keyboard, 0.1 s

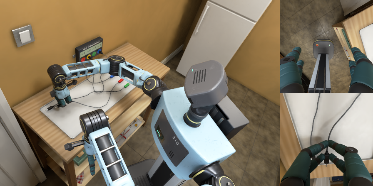R -246 876 650, 3 100 4, 71 1 -70, 0, tips 18 0 130, 19 9 131, -19 12 130, -19 -10 130. L -39 717 308, 0 100 0, -40 0 91, 112, tips 19 66 131, 19 -66 131, -19 -66 131, -19 66 131. Base. Camera 948, 15 74 66, 98 -19 0

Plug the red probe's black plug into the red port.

R> d5 r9 w12 e4
